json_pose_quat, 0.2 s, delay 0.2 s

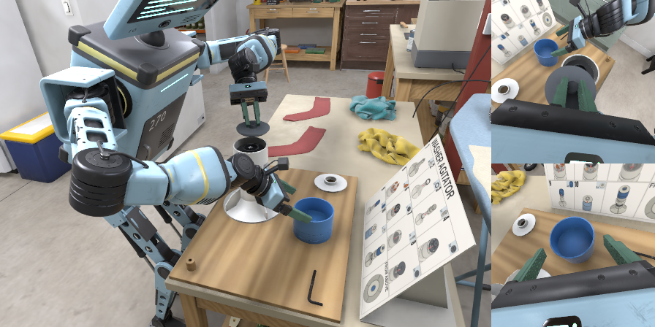R 578 -173 883, 65 41 -64, 50 -86 -4, 110. L 408 -8 1029, 34 -67 -66, -90 -44 -1, 20. Camera 697 -890 1443, -29 81 -51, 95 31 -5
{"right": {"position": [0.578, -0.173, 0.883], "rotation": [0.129, -0.877, -0.226, -0.404], "gripper": 0.110}, "left": {"position": [0.408, -0.008, 1.029], "rotation": [0.215, 0.773, -0.482, 0.352], "gripper": 0.020}}

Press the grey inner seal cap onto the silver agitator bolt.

{"right": {"position": [0.576, -0.167, 0.881], "rotation": [0.125, -0.861, -0.254, -0.421]}, "left": {"position": [0.408, -0.009, 1.029], "rotation": [0.216, 0.772, -0.485, 0.351], "gripper": 0.009}}
